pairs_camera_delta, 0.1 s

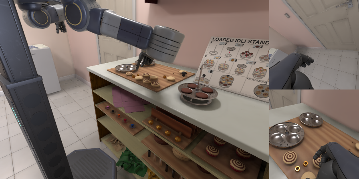R 35 -146 881, -37 78 50, 47 -31 83, 34, tips 15 13 125, 15 80 125, 7 43 74, -10 40 66, -21 39 59. L -578 -461 1097, 1 90 44, -1 44 -90, 96, tips 15 12 123, 21 -106 124, 4 -106 125, -13 -107 122, -28 -104 102. Base. Camera 1230, -1 -90 -44

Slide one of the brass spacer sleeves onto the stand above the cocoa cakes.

R: position x=-17 y=+12 z=+19 rotation rx=+4.7 ry=-6.6 rz=+0.4 grip=+1 thumb thumb_x=+0 thumb_y=+0 thumb_z=+0 index index_x=+0 index_y=+0 index_z=+0 middle middle_x=+0 middle_y=+0 middle_z=+0 little little_x=+0 little_y=+0 little_z=+0 | L: position x=+0 y=+0 z=+0 | base forward=+0 left=+0 turn_left=+0.0
